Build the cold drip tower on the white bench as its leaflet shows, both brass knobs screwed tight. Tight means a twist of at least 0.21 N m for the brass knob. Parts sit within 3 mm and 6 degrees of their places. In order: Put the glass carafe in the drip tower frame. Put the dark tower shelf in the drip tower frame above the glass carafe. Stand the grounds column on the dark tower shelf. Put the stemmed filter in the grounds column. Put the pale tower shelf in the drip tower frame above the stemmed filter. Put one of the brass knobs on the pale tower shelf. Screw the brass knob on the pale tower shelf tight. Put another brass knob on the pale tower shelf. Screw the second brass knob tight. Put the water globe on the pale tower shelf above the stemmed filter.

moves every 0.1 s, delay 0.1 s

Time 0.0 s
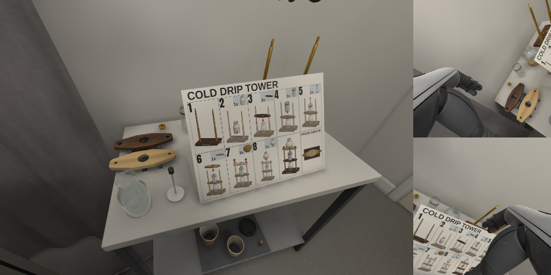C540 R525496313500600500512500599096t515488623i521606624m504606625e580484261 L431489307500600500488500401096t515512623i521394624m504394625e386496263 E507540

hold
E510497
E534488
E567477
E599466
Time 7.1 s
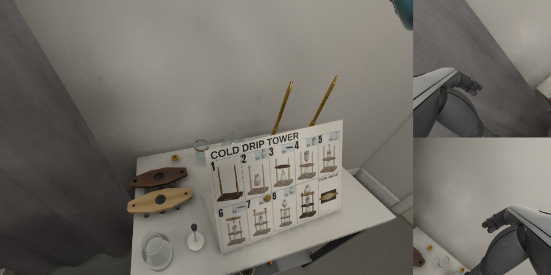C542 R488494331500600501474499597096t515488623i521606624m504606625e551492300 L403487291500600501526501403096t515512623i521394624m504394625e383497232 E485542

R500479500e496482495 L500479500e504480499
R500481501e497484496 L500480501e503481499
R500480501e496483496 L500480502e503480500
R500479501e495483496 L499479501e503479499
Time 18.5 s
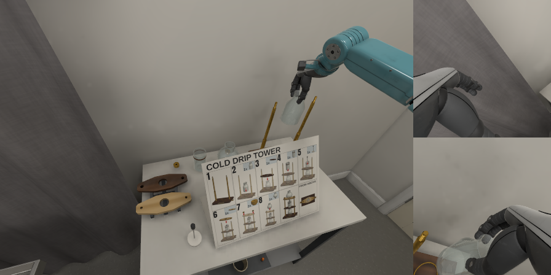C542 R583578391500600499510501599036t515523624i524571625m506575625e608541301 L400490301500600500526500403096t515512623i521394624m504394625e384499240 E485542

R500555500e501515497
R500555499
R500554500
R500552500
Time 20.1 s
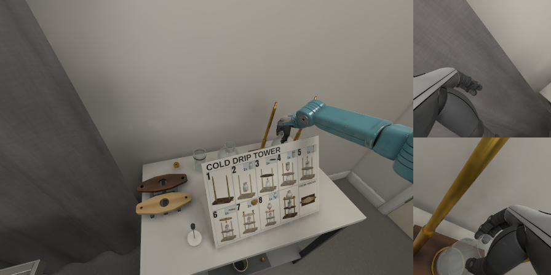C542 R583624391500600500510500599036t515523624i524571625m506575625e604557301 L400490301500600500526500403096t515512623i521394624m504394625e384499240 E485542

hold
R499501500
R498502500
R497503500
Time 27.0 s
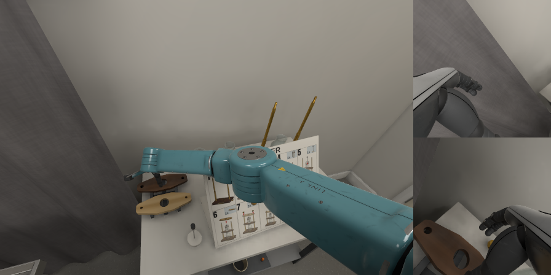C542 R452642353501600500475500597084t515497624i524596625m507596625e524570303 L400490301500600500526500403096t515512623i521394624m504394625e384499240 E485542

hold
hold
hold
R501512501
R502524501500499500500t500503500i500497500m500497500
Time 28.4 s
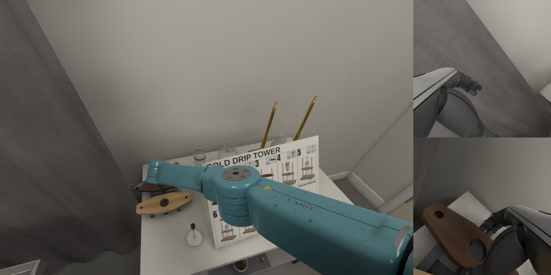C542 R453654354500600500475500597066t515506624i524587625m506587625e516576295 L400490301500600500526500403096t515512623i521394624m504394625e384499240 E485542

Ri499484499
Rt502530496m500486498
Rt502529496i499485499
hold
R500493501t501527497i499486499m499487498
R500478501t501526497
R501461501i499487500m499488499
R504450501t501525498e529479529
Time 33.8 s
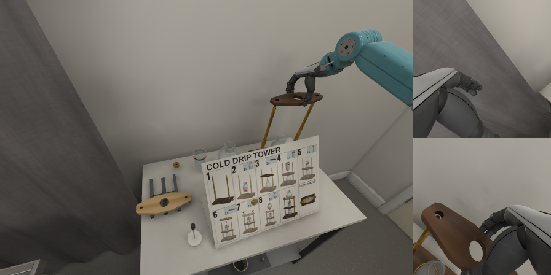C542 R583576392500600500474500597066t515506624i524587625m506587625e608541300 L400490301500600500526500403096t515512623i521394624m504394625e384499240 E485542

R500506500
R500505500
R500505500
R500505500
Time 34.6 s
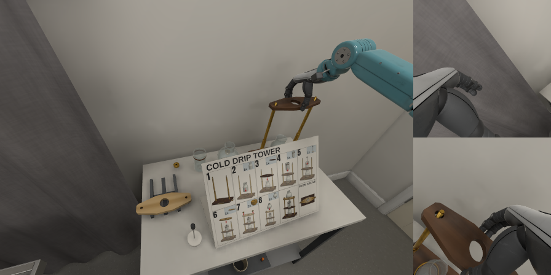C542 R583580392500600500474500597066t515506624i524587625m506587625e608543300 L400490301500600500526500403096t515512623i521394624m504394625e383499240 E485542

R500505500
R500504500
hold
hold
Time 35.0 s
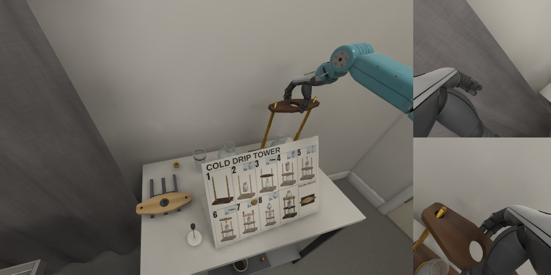C542 R583583392500600500474500597066t515506624i524587625m506587625e608543300 L400490301500600500526500403096t515512623i521394624m504394625e383499240 E485542

hold
R500513500
R500526500
R501535499
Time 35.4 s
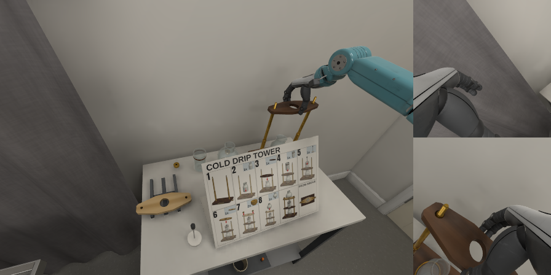C542 R583586392500600500474500597066t515506624i524587625m506587625e608544300 L400490301500600500526500403096t515512623i521394624m504394625e384499240 E485542

R500536500
R500537500
R500538500
R500538500
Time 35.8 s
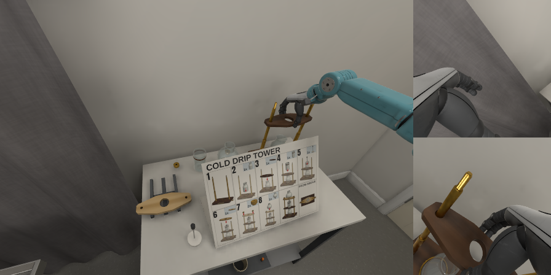C542 R583601392500600500474500597066t515506624i524587625m506587625e608550299 L400490301500600500526500403096t515512623i521394624m504394625e383499240 E485542

R500537500
R500531500e496508502
R500524499
R500518500
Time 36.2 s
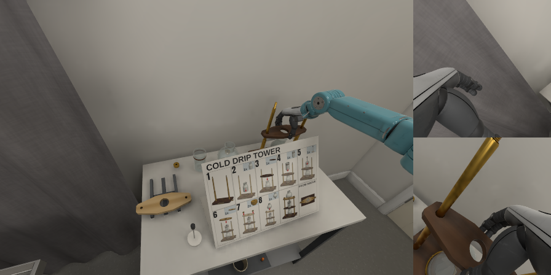C542 R583616392500600500474500597066t515506624i524587625m506587625e606555300 L400490301500600500526500403096t515512623i521394624m504394625e384499240 E485542

R500514500
R500507500t500526497i500488500
hold
hold
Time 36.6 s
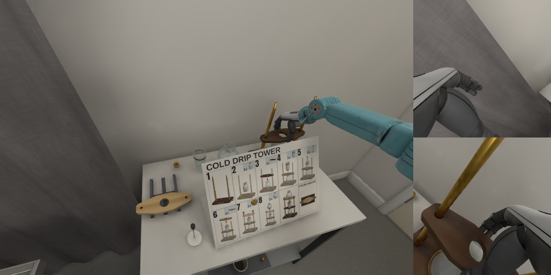C542 R583620392500600500474500597066t515506624i524587625m506587625e605557300 L400490301500600500526500403096t515512623i521394624m504394625e384499240 E485542

hold
Rt500513500i500494500m500494499
Rt500499500i500499500m500499500
Ri500501500m500501500
Rt500499500i500502500m500501500
Rt500499500i500502500m500502500
Rt500498500i500503500m500503500
Rt500492500i500507500m500508500
Rt500493500m500507500
Rt500496500
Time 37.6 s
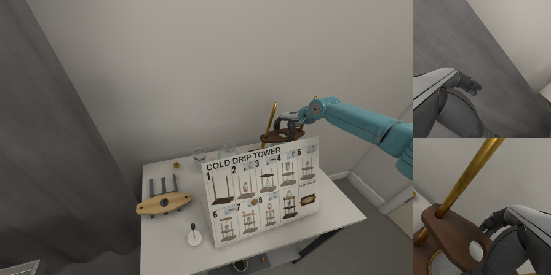C542 R583620392500600500474500597077t515501624i524592625m506592625e605557300 L400490301500600500526500403096t515512623i521394624m504394625e384499240 E485542

hold
Rt501501500e500493502
Re500488503
Re500487503
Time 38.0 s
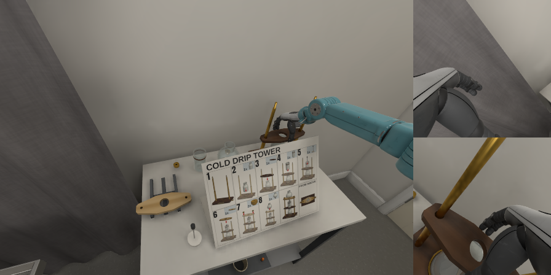C542 R583621392500600500474500596085t515497624i524596625m506597625e605556300 L400490301500600500526500403096t515512623i521394624m504394625e384499240 E485542

Re500488503
Re499487504
Re498487504
Re498488504
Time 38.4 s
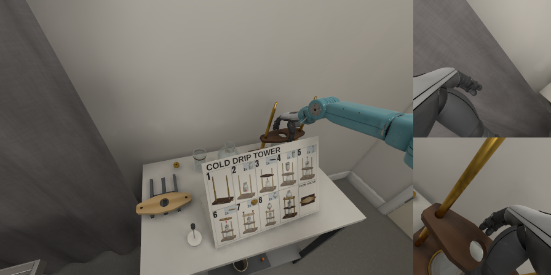C542 R583620392500600500474500597085t515497624i524596625m506597625e605550302 L400490301500600500526500403096t515512623i521394624m504394625e384499240 E485542

Re497488504
hold
Re498493502
hold
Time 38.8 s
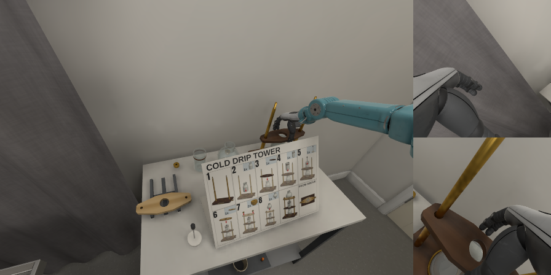C542 R583620392500600500474500597085t515497624i524596625m506597625e604546303 L400490301500600500526500403096t515512623i521394624m504394625e384499240 E485542

hold
hold
R500497500
R500485500
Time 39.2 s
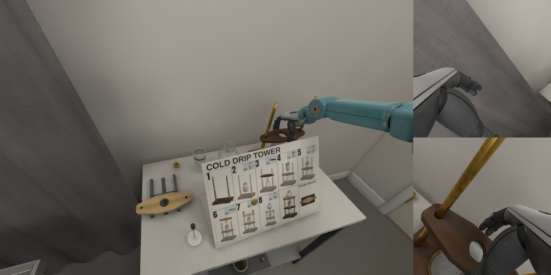C542 R583620392500600500474500597085t515497624i524596625m506597625e604545304 L400490301500600500526500403096t515512623i521394624m504394625e384499240 E485542

R500470499
R498456499
R494448499500499500500
R486446498500497500500e505478495
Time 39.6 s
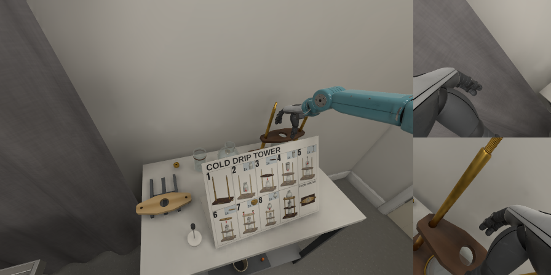C542 R583609391500600500474500597085t515497624i524596625m506597625e607540302 L400490301500600500526500403096t515512623i521394624m504394625e384499240 E485542

R477450496499495500500t500503500i500497500m500497500e500477498
R466459494499492500500t500505500i500495500m500495500
R456469492500490500500m500495500
R450482491500489500500t500507500i500497500
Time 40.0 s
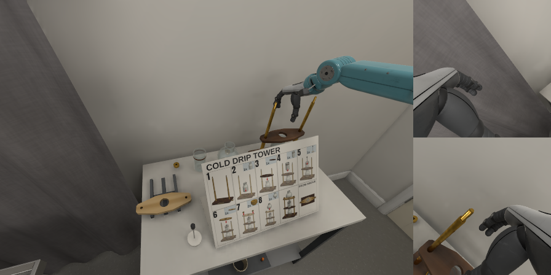C542 R573589390500600500467500594080t515500624i524594625m506594625e607531301 L400490301500600500526500403096t515512623i521394624m504394625e384499240 E485542

R446492490500489500500t500501500i500499500
R445500490500488500500e483493512
R444504490500488500500
R444506490499488500500
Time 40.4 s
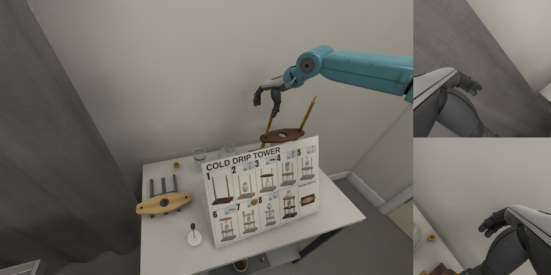C542 R551584386500600500452500588073t515503624i524591625m506592625e602528304 L400490301500600500526500403096t515512623i521394624m504394625e384499240 E485542

R444508490499488501500
R445508490500488501500
R446508490500488500500e472502514
R446512490500488500500e468501514
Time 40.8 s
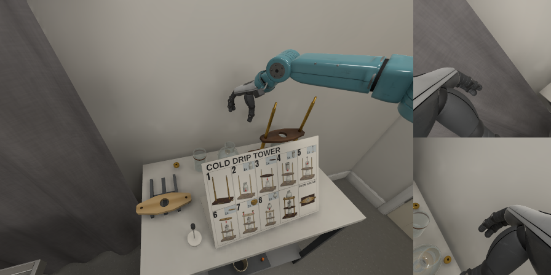C542 R528587382500600500437500578074t515503624i524591625m506592625e592529311 L400490301500600500526500403096t515512623i521394624m504394625e384499240 E485542

R448516491500489500500
R451524492500490501500
R456533492500491501500
R463541493501492500500
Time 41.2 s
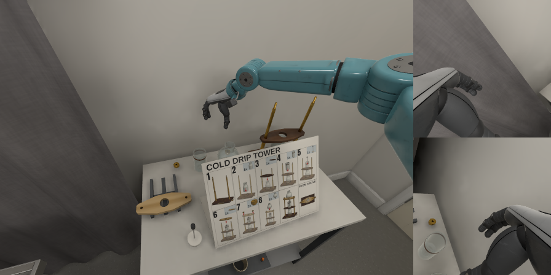C542 R506594378500600500426501567074t515503624i524591625m506592625e578532316 L400490301500600500526500403096t515512623i521394624m504394625e384499240 E485542

R471546495501494500500e473525506
R481548497500496500500e477526503
R489545498500497501500e483526501
R495536499
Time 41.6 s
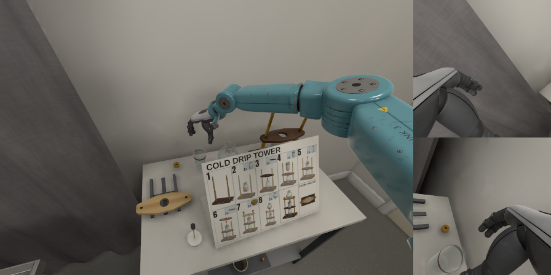C542 R493612375501600499420501560074t515503624i524591625m506592625e566542319 L400490301500600500526500403096t515512623i521394624m504394625e384499240 E485542

R499526499
R500513500
R500505500
hold
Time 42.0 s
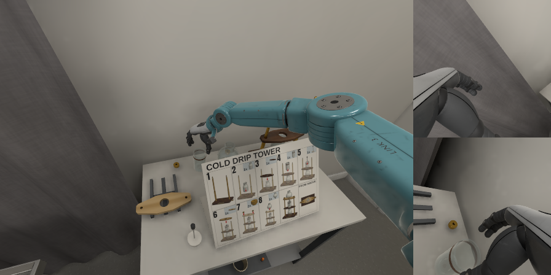C542 R492624375500600500419500558074t515503624i524591625m506592625e563549318 L400490301500600500526500403096t515512623i521394624m504394625e384499240 E485542

hold
R500510500t500502500i500498500m500497500
R500521501t500504500m500498500
R499527500t500502500i500498500
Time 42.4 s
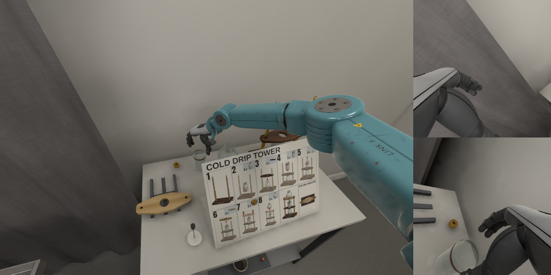C542 R492627375500600500419500559072t515503624i524590625m506590625e563550318 L400490301500600500526500403096t515512623i521394624m504394625e384499240 E485542

R499526501t500505500i500497500m500498500
R500524500t500513500i499493500m500493499
R500520500t500505500i500495500m500495500
R500512500t500507500i500492500m500492500
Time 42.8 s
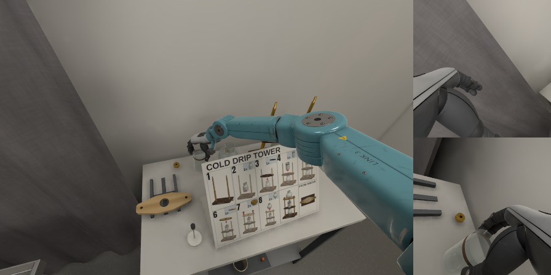C542 R492637375500600500419500559059t515512624i523585625m506586625e559558317 L400490301500600500526500403096t515512623i521394624m504394625e384499240 E485542

R500505500t500497500m500490501
Rt500497500i500495500m500495500
Rt500504500i500499500m500499500
Rt501518498i500496500m500497499
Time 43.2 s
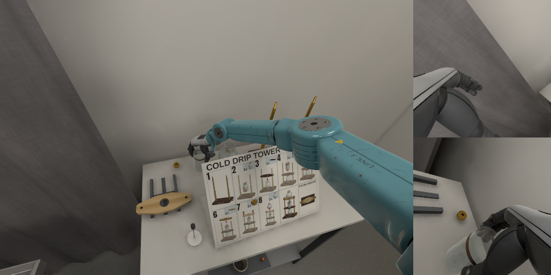C542 R492639375500600500419500559055t515510624i524579625m506579626e558561316 L400490301500600500526500403096t515512623i521394624m504394625e384499240 E485542

Rt502528495i499491499m500492498
Rt502529494i499487498m500488497
Rt502528494i499484498m500485497
Rm500485496
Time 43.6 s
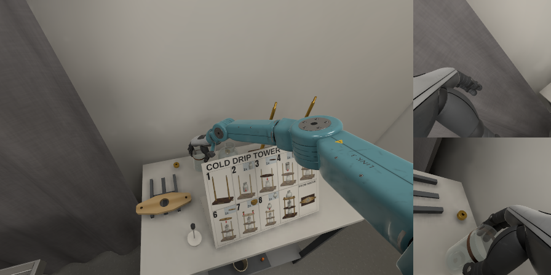C542 R492639375500600500419500559051t516515624i524580625m506580625e558561316 L400490301500600500526500403096t515512623i521394624m504394625e384499240 E485542

hold
hold
R500485500
R500469500t502527494i498486498m500487497e510475506
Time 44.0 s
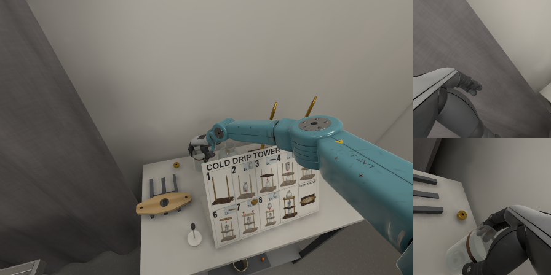C542 R492639375500600500419500559050t516514624i525579626m506579625e558561316 L400490301500600500526500403096t515512623i521394624m504394625e384499240 E485542

R500453501
R500446500t501526495
R500443500m500488497
R501443500i498487498e512466502
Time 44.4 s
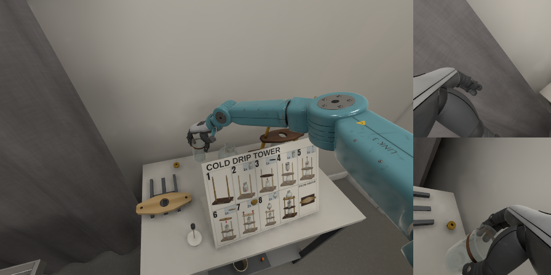C542 R492616375500600500419500559050t515514624i524580626m506579625e565545319 L400490301500600500526500403096t515512623i521394624m504394625e384499240 E485542

R505444501500501500500t502525495e512466500
R509445501500503500500e512468499
R514446502499505500500
R520448504499507500500
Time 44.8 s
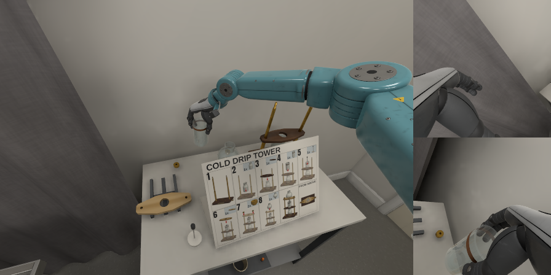C542 R494596376500600500421499561051t516514624i524580626m506579625e569535318 L400490301500600500526500403096t515512623i521394624m504394625e384499240 E485542

R527451505500509500500
R533455506500511500500
R538459506500512500500e523477488 Le500500500
R541464507500513500500e523480488
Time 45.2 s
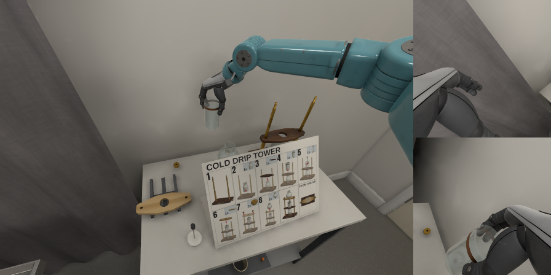C542 R506576378499600500430499571051t516514624i524580626m506579625e578525315 L400490301500600500526500403096t515512623i521394624m504394625e384499240 E485542

R545469508500515499500e523483487
R548472509499516499500e522488487
R549473509499516500500e522490486
R549475509500516500500e520492487
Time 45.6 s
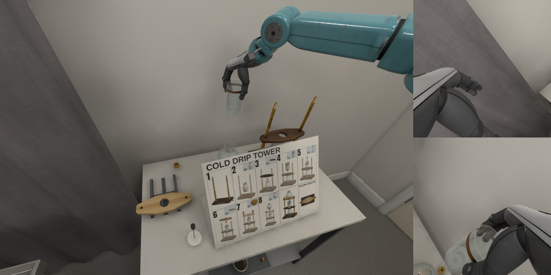C542 R528562382500600500450500586051t516514624i524580626m506579625e590516308 L400490301500600500526500403096t515512623i521394624m504394625e384499240 E485542

R549474509500516500500e518492487
R549474508500516499500e514492489
R549474508500516499500e512492489
R549475509500517500500e509492491
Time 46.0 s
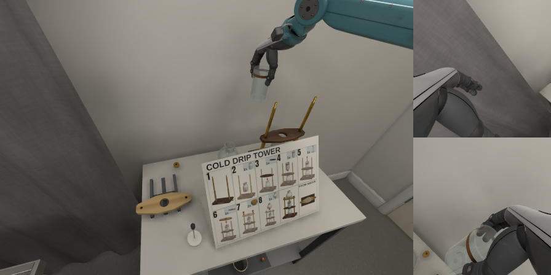C542 R546552385500600500468500595051t516514624i524580626m506579625e596514304 L400490301500600500526500403096t515512623i521394624m504394625e384499240 E485542

R550478509500517500500e508494492
R551483509500517499500e507497493
R551496509500517499500e507501496
R549512509500516500500e510506495
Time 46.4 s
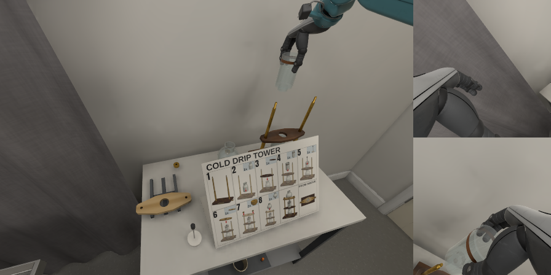C542 R568544389500600500493500600051t516514624i524580626m506579625e600512301 L400490301500600500526500403096t515512623i521394624m504394625e384499240 E485542

R538530507500513500500
R526544505500509499500
R513552503
R506555501
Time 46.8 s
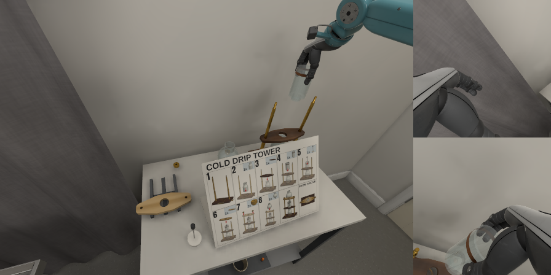C542 R582559392500600500510500600051t516514624i524580626m506579625e604517299 L400490301500600500526500403096t515512623i521394624m504394625e383499240 E485542

R502556500500501500500e506517500
R500555499e503514501
R499551499
R499546500
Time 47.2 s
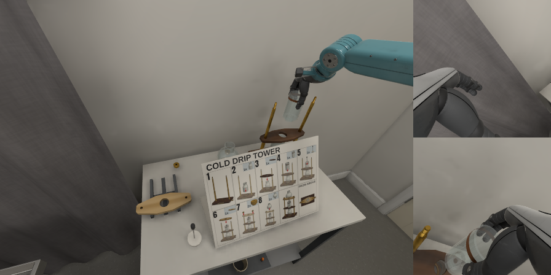C542 R583582392500600499511501599051t516514624i524580626m506579625e607524300 L400490301500600500526500403096t515512623i521394624m504394625e383499240 E485542

R500535500
R500525500
R500513500
hold
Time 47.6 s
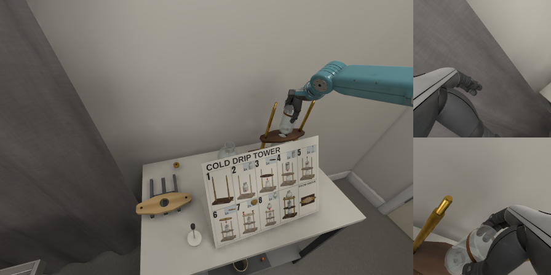C542 R583596392500600499511501599051t516514624i524580626m506579625e606530301 L400490301500600500526500403096t515512623i521394624m504394625e384499240 E485542

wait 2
R500500499
R499502499
R499504500
R499505500
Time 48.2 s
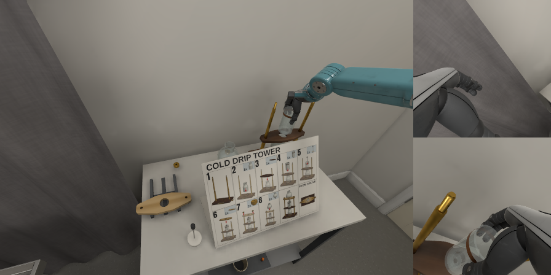C542 R583597392500600500511500599051t516514624i524580626m506579625e606531301 L400490301500600500526500403096t515512623i521394624m504394625e384499240 E485542

R500505500e501507500
R500505500
R501505500
R499505500
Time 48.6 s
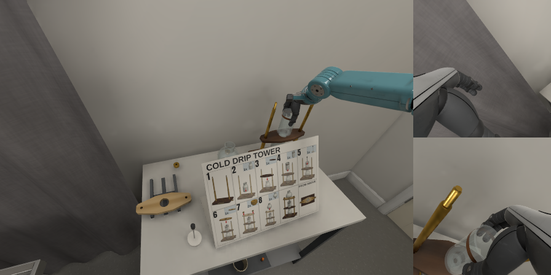C542 R583599392500600499511500599051t516514624i524580626m506579625e606533301 L400490301500600500526500403096t515512623i521394624m504394625e384499240 E485542

R499505500
R500505500
R500505500
R500505500
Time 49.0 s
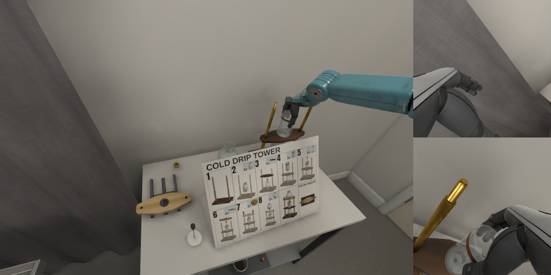C542 R583601392500600500511500599051t516514624i524580626m506579625e606534302 L400490301500600500526500403096t515512623i521394624m504394625e384499240 E485542

R500504500
hold
hold
Rt500513499i500494500m500494499
